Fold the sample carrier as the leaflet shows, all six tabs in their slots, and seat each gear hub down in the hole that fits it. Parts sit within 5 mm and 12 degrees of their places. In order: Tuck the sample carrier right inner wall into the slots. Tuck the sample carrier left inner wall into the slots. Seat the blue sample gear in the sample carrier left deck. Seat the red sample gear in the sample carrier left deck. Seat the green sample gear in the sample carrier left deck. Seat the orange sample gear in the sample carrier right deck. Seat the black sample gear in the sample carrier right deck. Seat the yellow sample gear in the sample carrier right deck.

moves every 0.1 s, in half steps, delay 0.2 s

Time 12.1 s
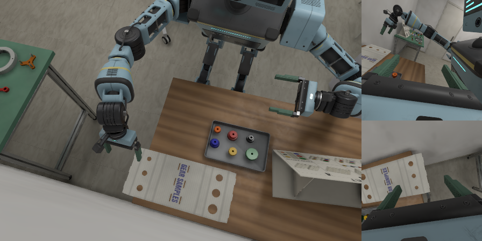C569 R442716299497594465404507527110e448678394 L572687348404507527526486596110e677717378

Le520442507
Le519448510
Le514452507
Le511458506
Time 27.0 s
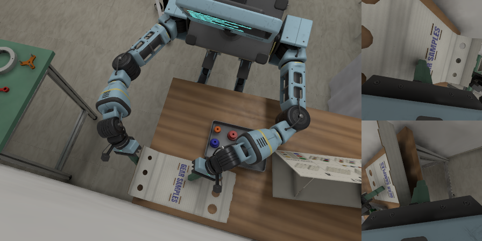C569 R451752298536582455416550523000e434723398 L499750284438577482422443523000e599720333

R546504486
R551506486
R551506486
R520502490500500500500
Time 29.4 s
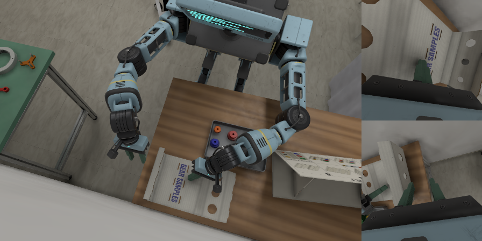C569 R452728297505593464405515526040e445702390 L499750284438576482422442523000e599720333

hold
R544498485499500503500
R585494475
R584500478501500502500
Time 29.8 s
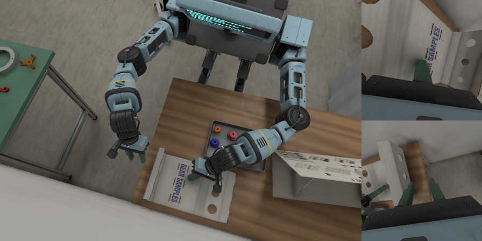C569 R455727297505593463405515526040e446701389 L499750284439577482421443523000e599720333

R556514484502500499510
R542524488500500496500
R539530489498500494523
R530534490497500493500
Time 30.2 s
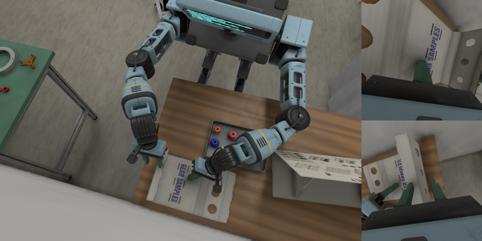C569 R470729293505593464405515526050e454701385 L499750284438577482422442523000e599720333

R522538491498500490518
R515544494497500488500
R509546496497500488512
R501546497498500490500
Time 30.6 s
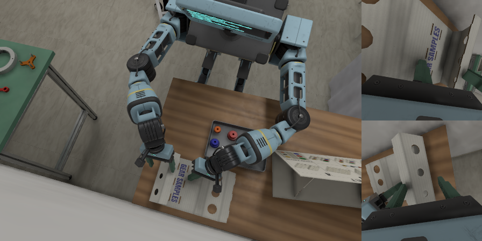C569 R476737291512591461406523526083e452707385 L499750284438576482422442523000e599720333

R499542498499498492500
R497538499
R499534498502500499486
R505522496501500502500
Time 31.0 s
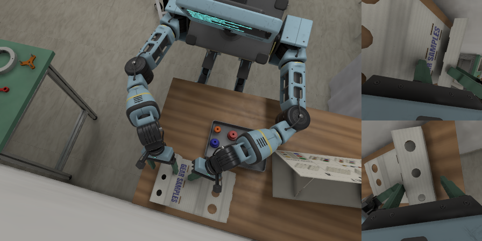C569 R477745291518590460408530525092e449713386 L499750284438576482422442523000e599720333

R507510495501500504500
R505504496501500504500
hold
R497502499
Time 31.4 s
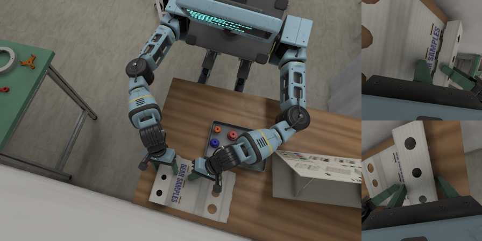C569 R479748290517590460407528525079e451714385 L499750284438576482422442523000e599720333

R497502499500500500460
R497502499500500500460
R497502499501500502460
R499502498501500502490
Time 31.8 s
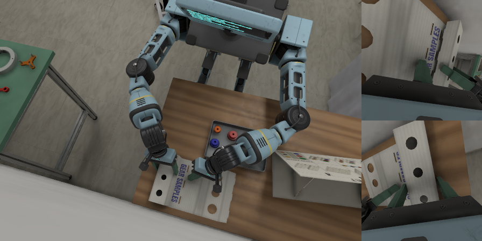C569 R479748290517590460407528525067e450714385 L499750284438576482422442523000e599720333

R499502498500500500490
R499502498500500500490
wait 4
L510484498502502495500
R496502501500502500500 L522454496500502489511
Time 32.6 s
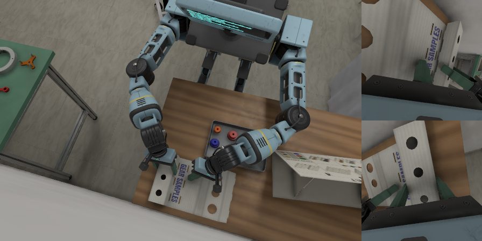C569 R479748290516590460407527525067e451714385 L499750284438577482422442523000e599720333

R487502520500508500500 L527450492494508485500
R478502543500514500500 L523470493489516478522
R473502552500518500500 L520484492489518477500
R473502552502518499500e446500538 L522486491490516476512
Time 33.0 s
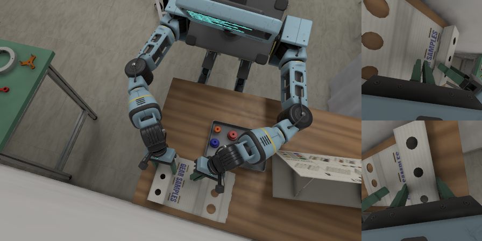C569 R477748293514590460408527529067e444715389 L504743283445581482418450529018e598713333

R473502552502518499500e451498539 L526488490490516474500
R472502550500518500500 L526492490488518475511
R475502546500518500500 L528498489489518477500
R479502540502516499500 L528504489490518476511
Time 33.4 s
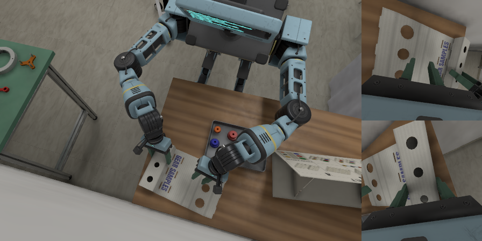C569 R471748305509590458413528542067e433715398 L509740281458589481415470544041e594707334

R482502531500516500500 L528504489489518477500
R485502523500516500500 L526508490489516478500
R494502511500510500500 L517506493494508485500
L505502496498502494500
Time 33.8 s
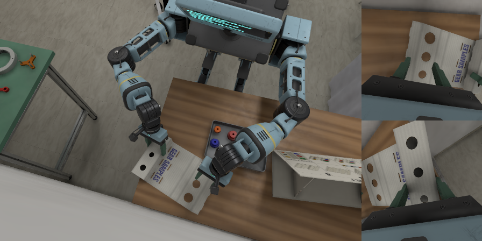C569 R467748313503590457420528553067e428716403 L515741279471593478419489558056e592704335

R500502500
hold
hold
hold
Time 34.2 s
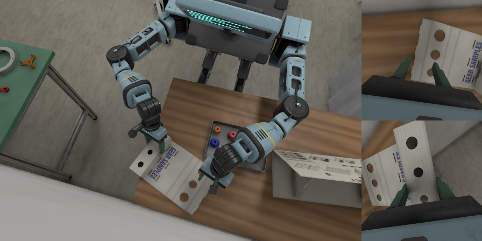C569 R466748314502590457421528555067e428716404 L516741278475594476420493559056e592704335

hold
L498502501
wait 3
L498528501
L496552501
L496550501
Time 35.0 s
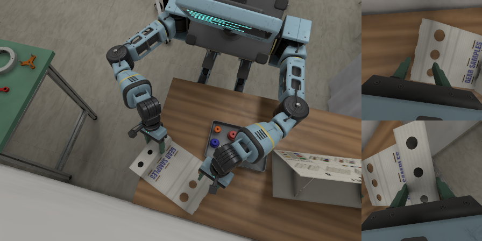C569 R466748314502590457421528555067e428716404 L516742278475594476420493559056e592705335

L496532501
R500502500500500500500 L494518502
L493510505
L490506506
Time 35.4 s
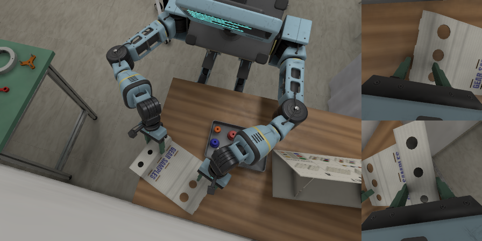C569 R466748314502590457421528555067e428716403 L515751278475594476420493559056e592709334

L488504509
L491502506
L494496502
L494488502
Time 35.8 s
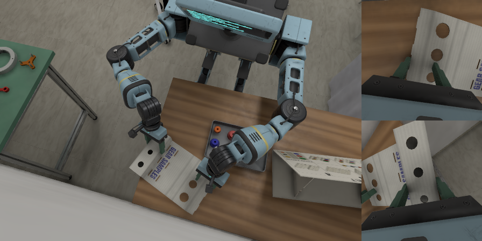C569 R466748315502590457421528555067e428716403 L514751279475594476420494559056e592709334

L494484502501500502500
R501502497 L496492501
L500502500
L504508499
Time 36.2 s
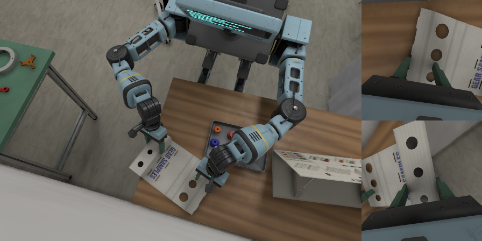C569 R466748315502590457421527555067e428716403 L513749279475594476419494559056e591708334

L507510495
L505510496
L500508500
L495504504
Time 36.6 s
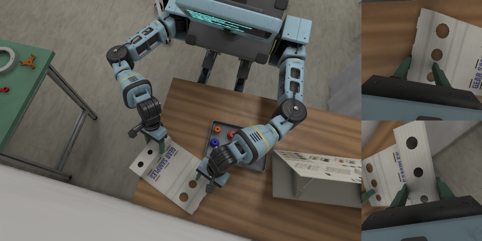C569 R466748314502590457421528555067e428716403 L514751279475594476420493559056e592709334

L491502506503500501500
L491494506510500513500
L494482502518500525500
L494472502521500531500
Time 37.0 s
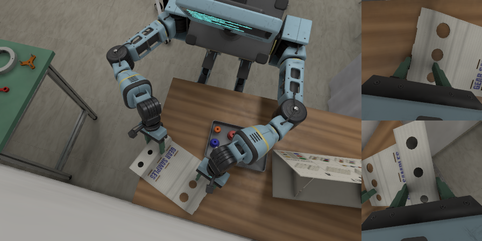C569 R466748314502590457421527555067e428716403 L514751279474594477420492559057e593710334

L493468505521500531500
L492466507519502527500
L488462509515502522500
L483462511510500513500
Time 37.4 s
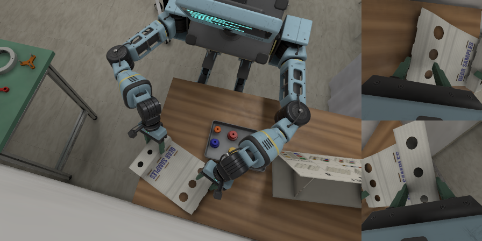C569 R466748314501591458421527555067e428715403 L513744280453588492425464555057e596711333

L477462513
L478464515499502498500
L482470514496502495500
L488482507497500497500
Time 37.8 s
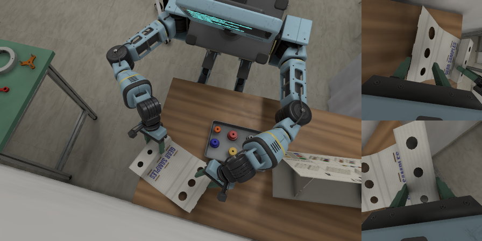C569 R466748314501591458421527555067e428715403 L511737281449586496426459554056e594708334

hold
L498500501
L498500501500500500460
L498500501500500500460
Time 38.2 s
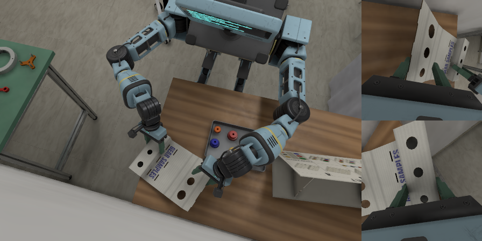C569 R466748314501591458421527556067e428716403 L509734283451587494426461555056e593706334

L498500501500500500460
L497500503501500502460
L496500501501502502472
hold
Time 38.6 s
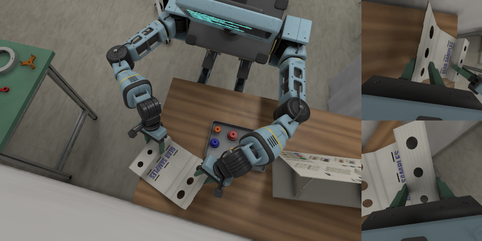C569 R466748314501591458421527555067e428715403 L509734283451587494425462554020e593706334

hold
hold
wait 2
L505510496490500487500
L510518494483500472500
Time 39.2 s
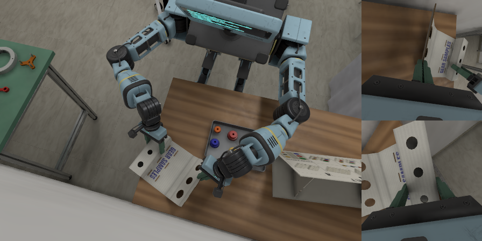C569 R466748314501590457422527556067e428716403 L509733283450586494426461555001e593706334

L510518494479500468500
L510520494479500468500
L508522493479500469500
L508524493479500469500
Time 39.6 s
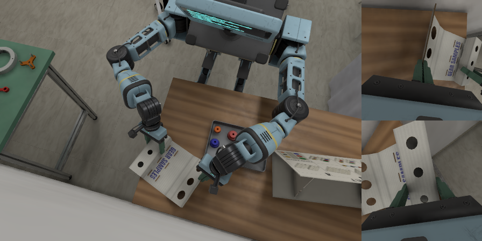C569 R466748314502590457421528555067e428716403 L511737282466592482421482558001e590703335

L507524495479500468500
L505524496479500468500
L501526497479500469500
L502528499479500469500
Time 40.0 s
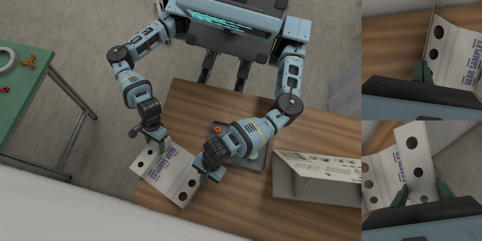C569 R466748314502590457422528555067e428716403 L512742280488593466420511559001e584702337

L500528500479500469500
L498526501481500473500
L496514501486500482500
L496496501
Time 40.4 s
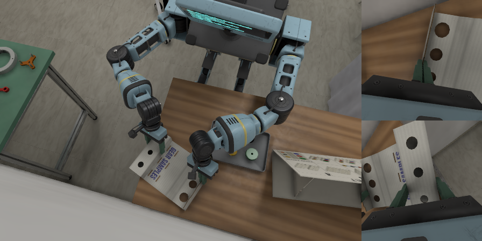C569 R466748314502590457422528556067e428716403 L513748280509587451426539555001e577703340

L491470506499500498500
L485450510
L473444519
L463448525
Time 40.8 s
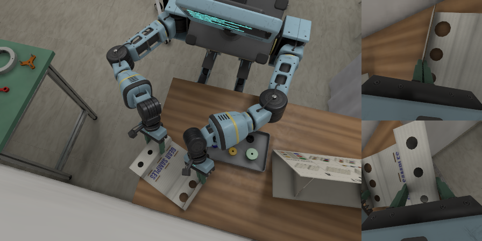C569 R466748314501590457421527555067e428716403 L512745281515583447428546552001e573700342

L456462530
L454478531
L465492525505502507500
L481502512507502512500
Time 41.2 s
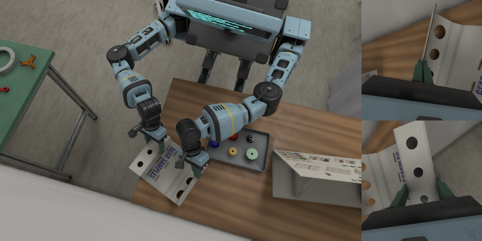C569 R466748315501591458421527556067e428715403 L506734285516583446429547552001e565696347

L505510496512500519500
L518516486517502526500
L523518482520502529500
L521518483520500529500
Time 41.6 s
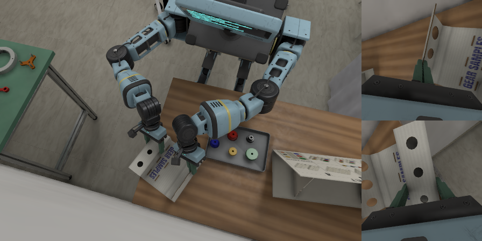C569 R466748315501590457421527555067e428715403 L504734287508587452425537555001e571696344

L520518486520500529500
L518518486519500527500
L516520487517500528500
L513516490517500526521
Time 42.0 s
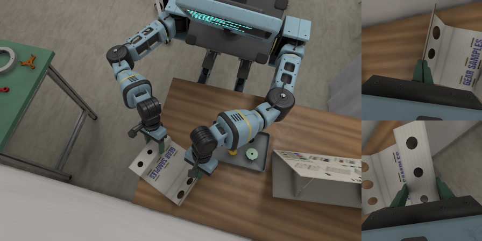C569 R466748314501590457421527555067e428716403 L509737283489593466420512559001e583700338

L508506493515500522500
L503492497514500520500
L505470496514500518500
L508452493514500518478
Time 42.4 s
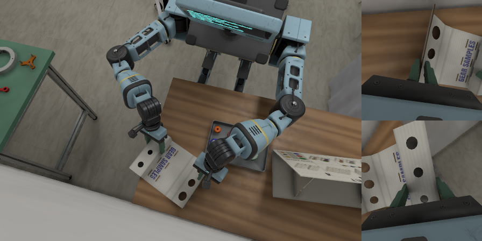C569 R466748314502590457421528555067e428716403 L511739281472594478420490559022e590704335

L518464486512500519500
L526490483511500517500
L520502486508500510500
hold
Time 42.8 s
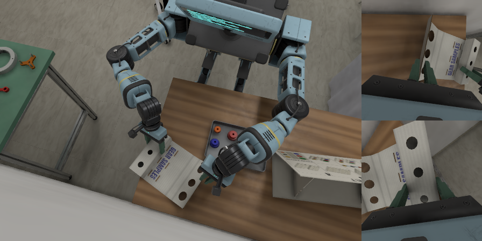C569 R466748314502590457421528555067e428716403 L514732279459590487423473557000e593704335

L498500501
hold
hold
hold
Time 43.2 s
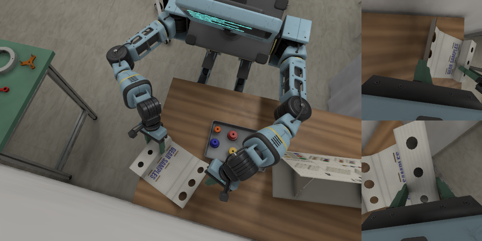C569 R466748314502590457421528555067e428716403 L516732278457590490423469557000e593704334

L503534497506500510500
L505568496514500518500
L500578500514500520500
L488564507511500517500
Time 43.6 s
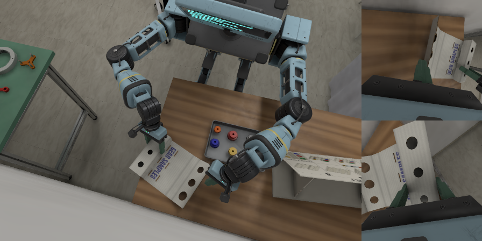C569 R466748314502590457421528555067e428716403 L516739277451587494426462555000e596710333

L482548514509500512500
L476534516506500509500
L469518521
L463506526
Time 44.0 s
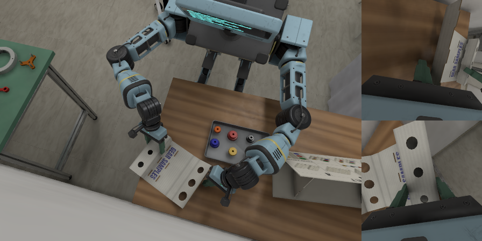C569 R466748314502590457421528555067e428716403 L513750280443582500430451552000e599719333

L458506530
L461506526
L469504521
L479502513
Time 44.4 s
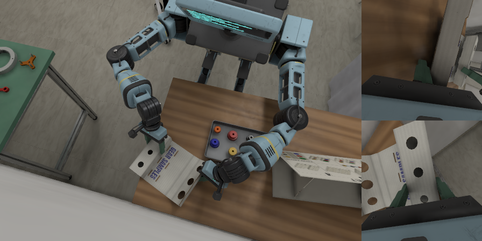C569 R466748314501590457421527555067e428716403 L505750286442581500430450551000e596719333

L488496507499500498500
L491490504497500497500
L488484507496500495500
L483480511495500493500
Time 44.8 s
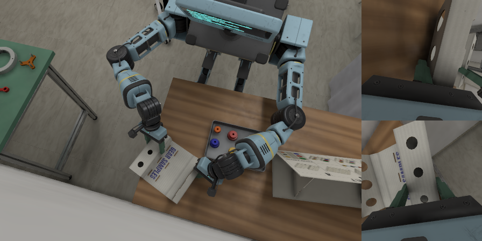C569 R466748314501590457421527555067e428716403 L502749288443582500430451552000e594718334

L474478517492500490500
L466480522491500488500
L461486526491500488500
L463496525491500488500
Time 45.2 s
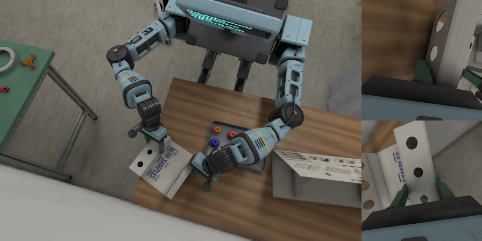C569 R466748315501591458421527556067e428715403 L498745291449586495426459554000e589713335

L473506519494502490500
L491506504497502493500
L516488470498500494500
L535472441498500494510
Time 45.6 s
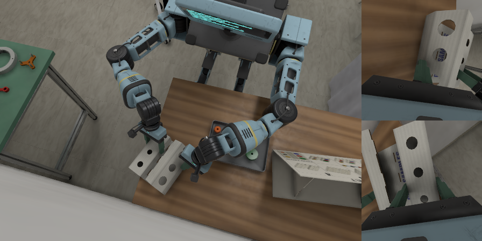C569 R466748315501590457421527556067e428715403 L493744295455589491424467556000e584710336

L537466436496500495500
L528468446495500493520
L520476458495500493500
L513482469
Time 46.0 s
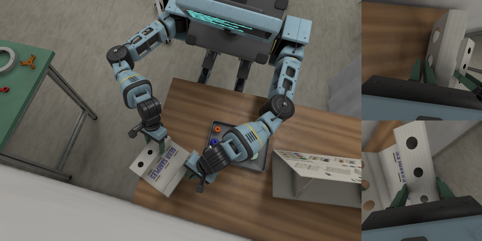C569 R466748314502590457421528555067e428716403 L499738282459590489423472557020e578705339

L512484471497498497500
L511486478496498495520e434476539
L507492491497500497500e444482537
hold
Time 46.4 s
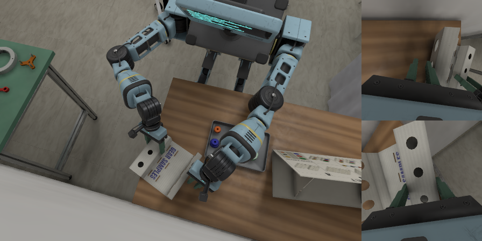C569 R466748314502590457421528555067e428716403 L502734276461591486422475557034e566700346

hold
hold
R501502502500498500500 L501498497500498500500e536508477
R501502504500496500500 L507498502500496500500e576514453
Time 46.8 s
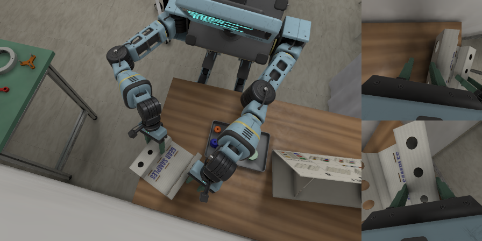C569 R466748314502590457421528555067e428716403 L502734276461591486422476558040e562699348

R504502505500496500500 L514504509500496500500
R504502505500496500500 L513506516500496500500
R503502503500496500500 L510502513500496500500
R505502507500494500500 L514498514500494500500
